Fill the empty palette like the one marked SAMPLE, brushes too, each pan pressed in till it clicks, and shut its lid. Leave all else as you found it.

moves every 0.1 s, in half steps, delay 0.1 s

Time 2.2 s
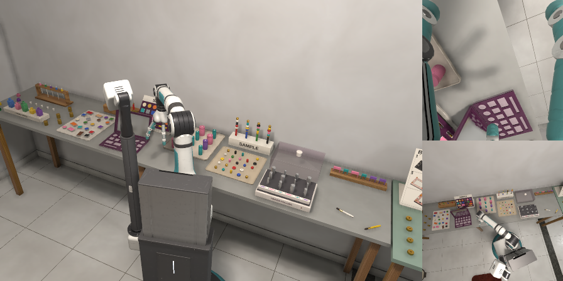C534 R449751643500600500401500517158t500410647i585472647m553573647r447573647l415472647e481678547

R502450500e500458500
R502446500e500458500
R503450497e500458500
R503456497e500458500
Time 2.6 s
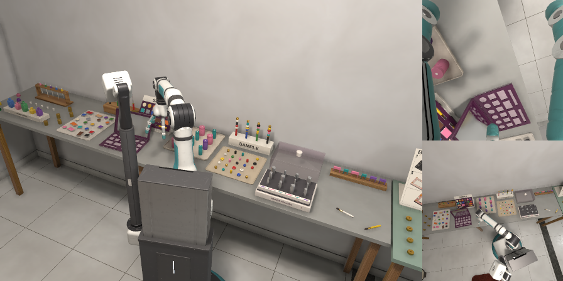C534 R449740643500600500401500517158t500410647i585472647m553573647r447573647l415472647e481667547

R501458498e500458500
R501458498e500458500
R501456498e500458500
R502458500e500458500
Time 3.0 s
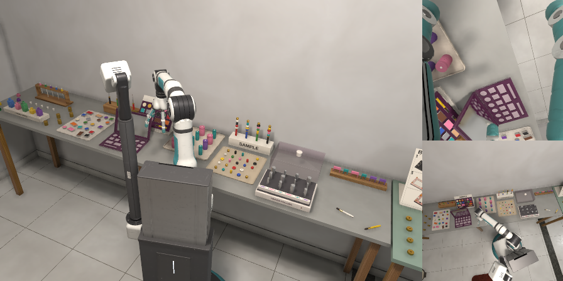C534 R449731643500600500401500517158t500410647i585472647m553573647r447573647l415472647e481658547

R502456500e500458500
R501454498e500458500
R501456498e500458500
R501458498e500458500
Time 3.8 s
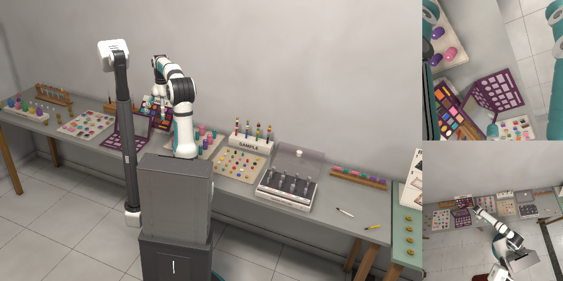C534 R449714643500600500401500517158t500410647i585472647m553573647r447573647l415472647e481642547

R501456498e500458500
R501456498e500458500
R502458500e500458500
R502458500e500458500
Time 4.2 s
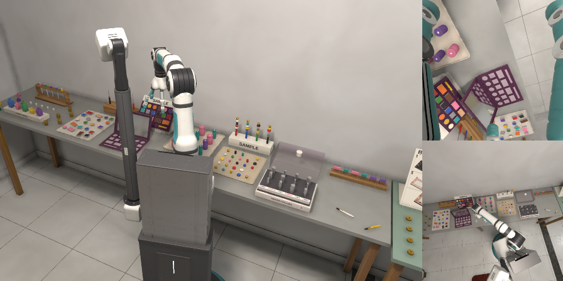C534 R449705643500600500401500517158t500410647i585472647m553573647r447573647l415472647e481633547

R501464498e500458500
R503472497e500462500
R503480497e500474500
hold
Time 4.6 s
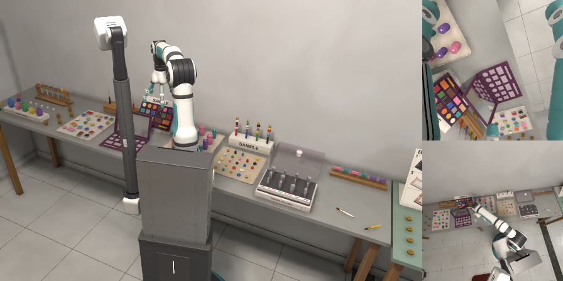C534 R449697643500600500401500517158t500410647i585472647m553573647r447573647l415472647e481624547

hold
hold
hold
R509502485t500502500i498501500m499499500r501499500l502501500
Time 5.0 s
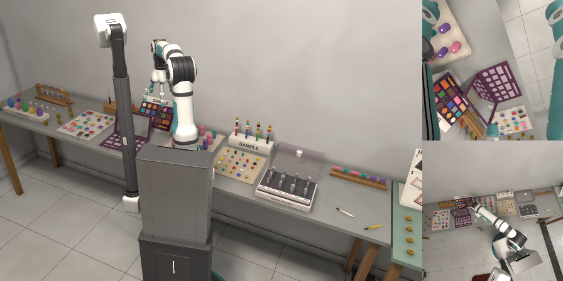C534 R449696643500600500401500517158t500410647i585472647m553573647r447573647l415472647e481623547

R519508470t500505500i495502500m497496500r503496500l505502500
R533512452t500508500i492503500m495493500r505493500l508503500
R548518445t500510500i491503500m494492500r506492500l509503500
R577528462t500510500i490503500m494491500r506491500l510503500
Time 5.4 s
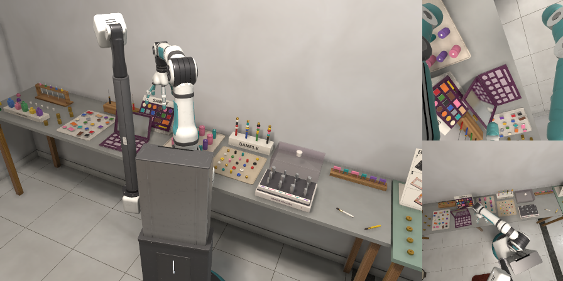C534 R452698638500600500401500517154t500415647i580474647m550569647r450569647l420474647e483622541

R599532485500506500500t500508500i496501500m498497500r502497500l504501500
R587526503500530500500t500505500i496501500m498497500r502497500l504501500
R560518509500554500500t500500501i495501501m497496501r503496501l505501501
R542512510500566498500t500511502i474509500m484478500r516478500l526508500
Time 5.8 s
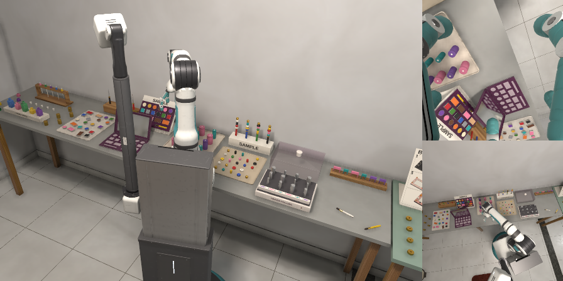C534 R471705633499600500405499531135t500426647i572477647m545562647r455562647l428477647e485621535

R534508510500566498500t500497499i499500499m499499499r500499499l501500499
R530504511500566500500t500500499i503499499m502503499r498503499l497499499
R530504513500566500500i512496499
R526504514500566500500
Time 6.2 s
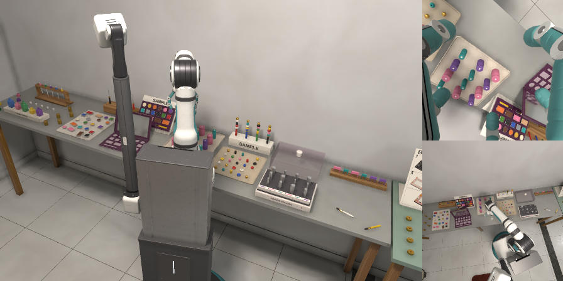C534 R478707636500600500432500573126t500427647i566478647m541557647r459557647l434478647e485621538

R524504514500566500500
R523502517500566500500l499500500
R523502517500566500500
R522502515500566500500
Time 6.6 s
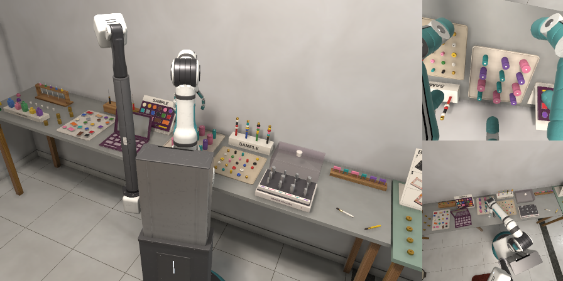C534 R482708640500600500469500595130t500427647i569477647m543559647r457559647l431477647e485622541

R522502515500566500500
R525502516502566500500
R525504516502564500500
R523502517500564500500
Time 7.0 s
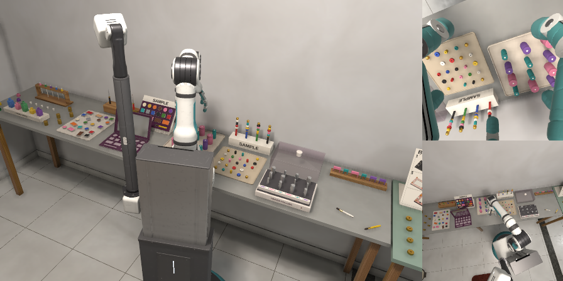C534 R487709643500600500519500598130t500427647i569477647m543559647r457559647l431477647e486622544

R525502516500566500500
R527504518500566500500
R528504522500564500500
R528504522500558500500
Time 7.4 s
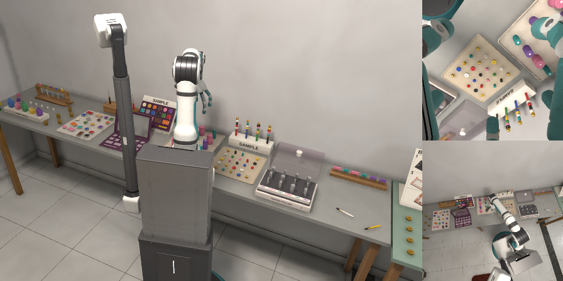C534 R492710648500600500563500578130t500427647i569477647m543559647r457559647l431477647e487623549

R528504520502548500500
R525502518502532500500
R525502516500518500500
R517500508
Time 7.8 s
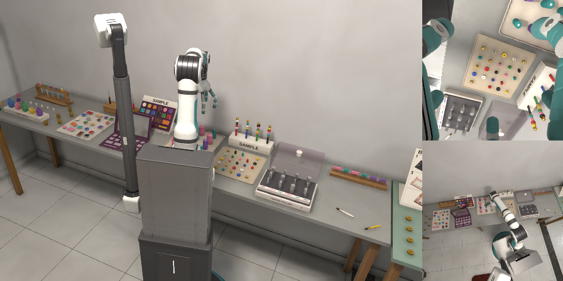C534 R498711653500600500586500550130t500427647i569477647m543559647r457559647l431477647e488624554

R506500500
hold
hold
hold
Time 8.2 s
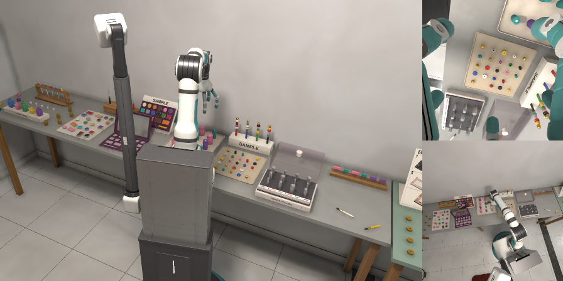C534 R499712654500600500588500548130t500427647i569477647m543559647r457559647l431477647e488624556

hold
hold
R503496495
hold
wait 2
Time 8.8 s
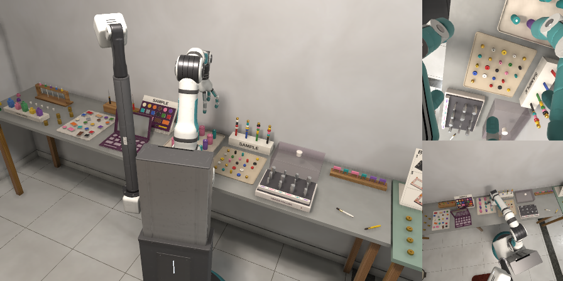C534 R500711654500600500588500548130t500427647i569477647m543559647r457559647l431477647e488624556

R516502490t500504500i497501500m498498500r502498500l502501500
R530508482500498500500t500507500i494502500m496495500r504495500l506502500
R551516473502494500500t500510500i491503500m494492500r506492500l509503500
R569524462500488500500t500509500i490504500m494491500r506491500l511503500
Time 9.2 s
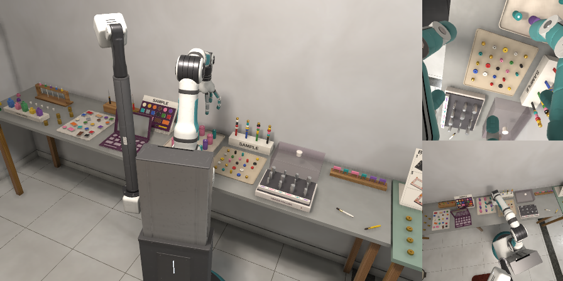C534 R504713652500600500587500549122t500432647i566478647m541556647r459556647l434479647e489624555

R591530450500482500500t500507500i489504500m493491500r507491500l511503500
R606536444500476500500i489504500m493491500r507491500l511504500
R612538438500472500500t500504500i489503500m493491500r507490500l511504500
R614540438500470498500t500505500i489503500m493490500r507490500l511504500
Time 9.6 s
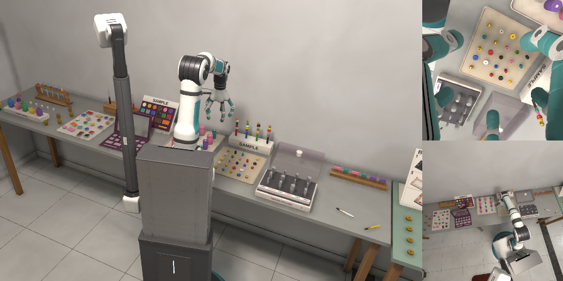C534 R524720641499600500579501561099t500440647i554483647m533546647r467546647l447483647e492623551

R614540438500468498500t500507500i489504500m493490500r507490500l511504500
R612540438500464498500t500509500i488504500m493490500r507490500l512504500
R613540440500462498500t500510500i488504500m493490500r507490500l512504500
R613540440500462498500t500511500i488504500m493490500r507490500l512504500
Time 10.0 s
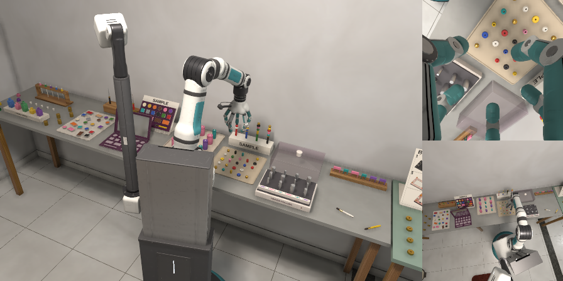C534 R548729628499600500561500579075t500448647i541487647m525535647r475534647l460487647e497624551

R615540440500460498500t500511500i488504500m493490500r507490500l512504500
R614540438500458498500t500511500i489503500m493490500r507491500l508502500
R613540440500458498500t500511500i494502500m497495500r504495500l506502500
R613540440500458498500t500511499i496501499m497496499r503496499l504501499
